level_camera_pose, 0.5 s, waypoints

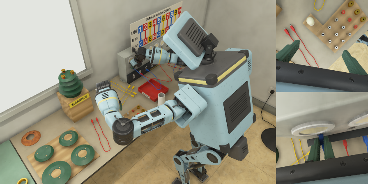R -75 1017 1395, -36 86 37, 72 0 70, 11. L -196 956 901, 7 97 22, 96 -1 -27, 110. Base. Camera 1163, -2 68 73, 100 3 0
R481754599464586537572500570011 L451739475507597522596499473110 B500500500

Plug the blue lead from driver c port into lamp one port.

R481754599464586537572500570022
